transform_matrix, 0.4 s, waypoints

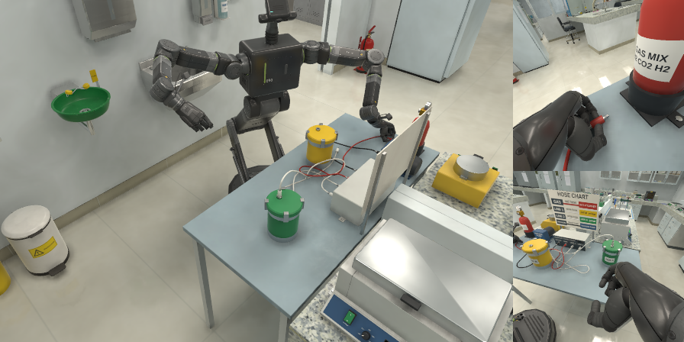R 399 -472 310, -18 49 -85, 94 34 0, 15, tips 18 26 107, 17 68 108, 6 44 75, -10 40 66, -21 39 59. L 461 484 -5, 40 11 -91, 26 -97 0, 0, tips 17 -36 105, 18 -59 107, 6 -44 64, -9 -41 57, -21 -41 52. Base. Camera 1627 -799 1126, -70 31 -64, 40 91 0
right matrix: -0.289 0.940 -0.182 0.399 0.799 0.341 0.494 -0.472 0.527 -0.003 -0.850 0.310; gripper: 0.015; thumb: 0.018 0.026 0.107; index: 0.017 0.068 0.108; middle: 0.006 0.044 0.075; ring: -0.010 0.040 0.066; little: -0.021 0.039 0.059
left matrix: 0.877 0.262 0.404 0.461 0.238 -0.965 0.109 0.484 0.418 0.001 -0.908 -0.005; gripper: 0.000; thumb: 0.017 -0.036 0.105; index: 0.018 -0.059 0.107; middle: 0.006 -0.044 0.064; ring: -0.009 -0.041 0.057; little: -0.021 -0.041 0.052
base: 0.000 0.000 0.000

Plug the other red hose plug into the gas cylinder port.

right matrix: -0.289 0.940 -0.182 0.399 0.800 0.341 0.494 -0.471 0.526 -0.003 -0.850 0.310; thumb: 0.017 0.026 0.107
left matrix: 0.880 0.262 0.396 0.462 0.236 -0.965 0.114 0.485 0.412 -0.007 -0.911 0.015; thumb: 0.020 -0.053 0.095; index: 0.023 -0.041 0.096; middle: 0.006 -0.045 0.062; ring: -0.010 -0.041 0.057; little: -0.022 -0.042 0.051
